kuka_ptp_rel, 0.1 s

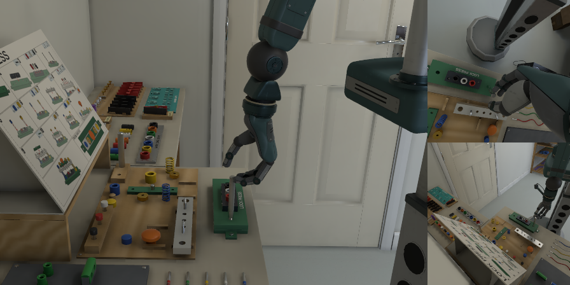R joints -90 40 119 14 -141, 93 450 134, 38 55 -74, -51 -55 -67, 22, tips 15 28 124, 24 65 125, 6 65 125. Torso joints 770. Base. Camera -768 759 558, 89 -27 -37, -28 -96 3

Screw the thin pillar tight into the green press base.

PTP_REL {A1 0.43, A2 0.14, A3 -0.62, A4 2.22, A5 -7.52}
GRIP(22.9)
